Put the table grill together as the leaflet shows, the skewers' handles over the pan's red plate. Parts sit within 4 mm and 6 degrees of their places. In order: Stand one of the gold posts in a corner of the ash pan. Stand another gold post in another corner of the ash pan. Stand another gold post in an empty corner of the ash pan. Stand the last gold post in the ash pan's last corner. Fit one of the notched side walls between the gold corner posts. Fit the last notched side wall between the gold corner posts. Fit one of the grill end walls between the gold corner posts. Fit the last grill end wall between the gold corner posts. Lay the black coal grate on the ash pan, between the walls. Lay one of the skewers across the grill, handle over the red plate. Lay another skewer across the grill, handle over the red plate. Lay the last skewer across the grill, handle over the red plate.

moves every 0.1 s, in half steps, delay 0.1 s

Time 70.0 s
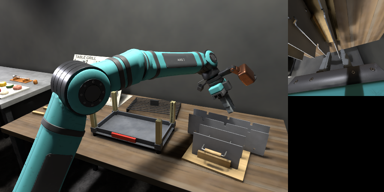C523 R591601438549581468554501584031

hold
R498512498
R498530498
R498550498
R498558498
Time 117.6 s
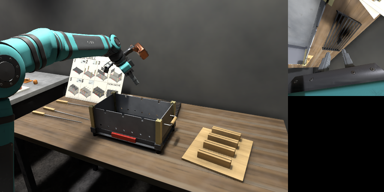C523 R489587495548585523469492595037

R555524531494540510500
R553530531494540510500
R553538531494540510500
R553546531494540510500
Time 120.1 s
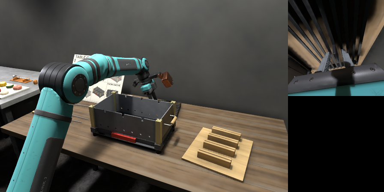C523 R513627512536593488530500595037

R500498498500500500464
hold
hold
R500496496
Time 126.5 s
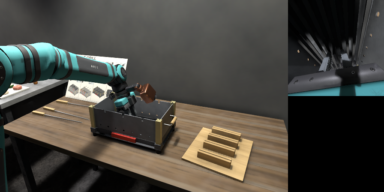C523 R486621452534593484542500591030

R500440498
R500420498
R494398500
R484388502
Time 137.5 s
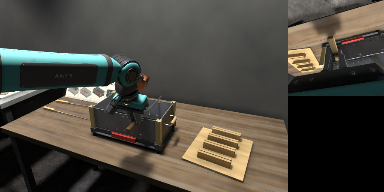C523 R490598410511595529409498542015

R500516498502500500500
R502510498
R502504498
R502502496500502500500
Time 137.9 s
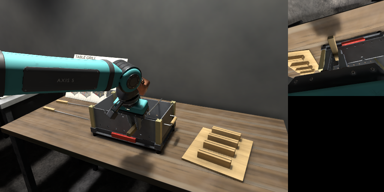C523 R491602410510595530409497542015

hold
R500498498500502500517
hold
hold
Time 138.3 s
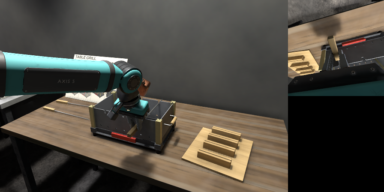C523 R491603410510595529409497542030

hold
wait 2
R498484498
R494468498
R478448509500504500500
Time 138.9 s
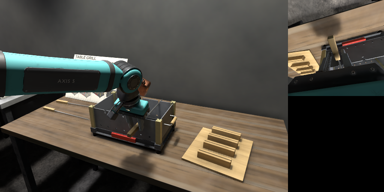C523 R491602410510595529410497543032

R459440525500508500503
R435448548500514500500
R418460564500518500500
R406470574500522500500
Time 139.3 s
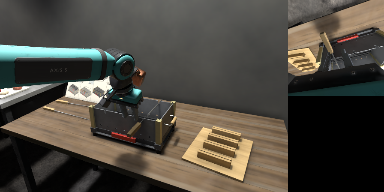C523 R484592414512595529412497547035

R402474577500526500500
R400478577500528500500
R400484577500530500500
R402486577500532502500
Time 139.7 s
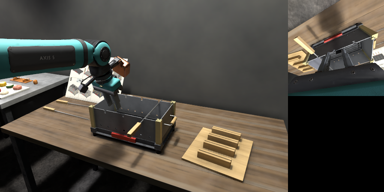C523 R467588429517595526421498561035

R402488577500534502500
R402490577500534502500
R400492577500536500500
R402494577500538500500
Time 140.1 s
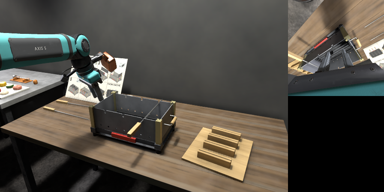C523 R450586441521595522434498575035

R402494575500538502500
R402496575500538502500
R402498575500538502500
R400502575500540502500
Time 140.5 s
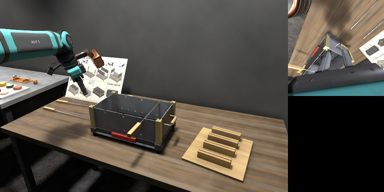C523 R430585458526595515457498590035

R402506575498540502500
R402510575498538502500
R404518572500538500500
R404524570500538500500
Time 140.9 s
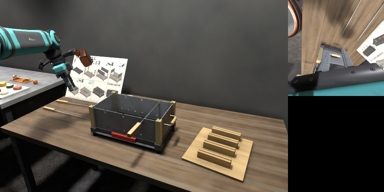C523 R411586473529596506482499598035

R406532570500536500500
R406540570498534502500
R408546568500534502500
R412552566500532502500
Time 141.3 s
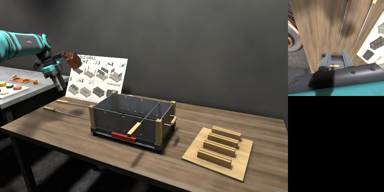C523 R393592487530595499506499600035

R414558564500530502500
R414562562498528502500
R416564562500528500500
R418566562500524500500
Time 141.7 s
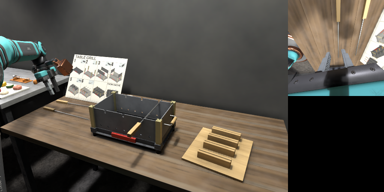C523 R376603500528596493527500596035

R421566558500520502500
R439558546500514502500
R459548529500510502500
R480526513
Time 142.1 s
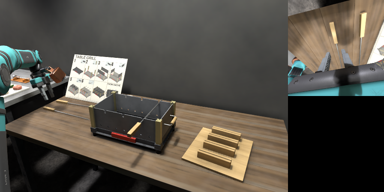C523 R361616511527596488540500592035

hold
hold
hold
R500498498
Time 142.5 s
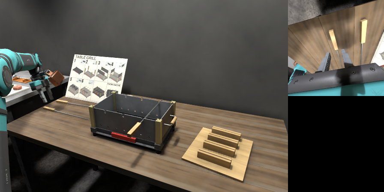C523 R359620513526596488542500591035

hold
hold
R502496496
hold
hold
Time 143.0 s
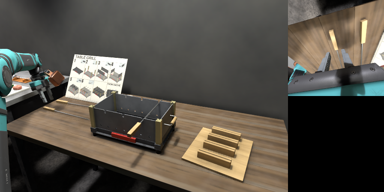C523 R359620513526596488542500591035

hold
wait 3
R502512496
R504528494
R504548494
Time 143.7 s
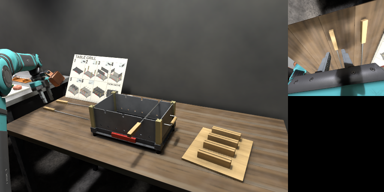C523 R359622513526596488542500591035

R504556494
R502552496
R502538498
R500522498
